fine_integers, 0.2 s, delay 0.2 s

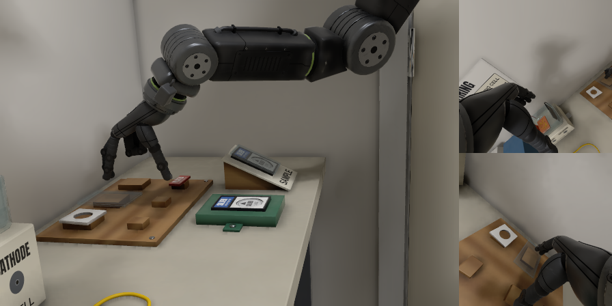R 567 -11 910, 0 0 -100, 100 -4 0, 81, tips 12 -11 103, 19 89 104, 5 89 105, -8 34 55, -18 33 50. L 510 253 1190, 0 0 -100, -100 0 0, 81, tips 13 10 103, 18 -89 104, 3 -90 105, -11 -90 102, -24 -88 86. Camera 223 690 1123, 26 -94 -24, -97 -25 -6
56737,-1085,91023,22676,21714,7,8060,1225,-1067,10315,1943,8859,10449,510,8947,10516,-828,3383,5500,-1763,3288,4973,51007,25322,119000,22213,-22180,-2,8060,1263,1035,10330,1773,-8903,10425,335,-8953,10525,-1054,-9010,10210,-2366,-8787,8574

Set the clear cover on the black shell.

61834,-1222,89880,22735,21596,115,8060,1229,-1095,10328,1938,8884,10463,505,8966,10513,-833,3374,5500,-1825,3288,4916,51018,25333,118988,22225,-22181,4,8060,1263,1035,10330,1773,-8903,10426,335,-8953,10525,-1054,-9010,10210,-2366,-8787,8574
